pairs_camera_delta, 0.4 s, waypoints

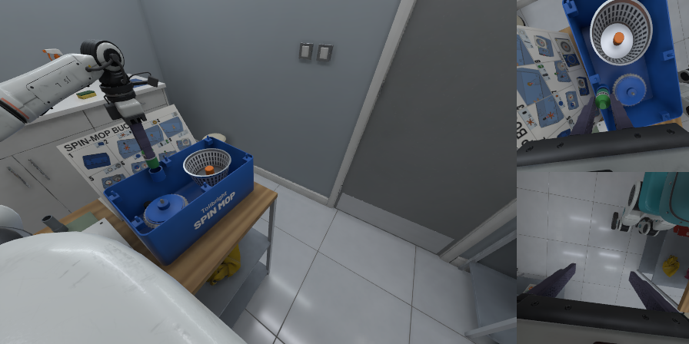R 378 231 112, 0 77 64, -83 -36 43, 128. L -350 -65 591, 0 76 65, 67 48 -57, 34. Base. Head 34 40. Camera 570, 0 -76 -65

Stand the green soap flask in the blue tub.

L: position x=+0 y=+8 z=+5 grip=-4 | base forward=+0 left=+0 turn_left=+0.0
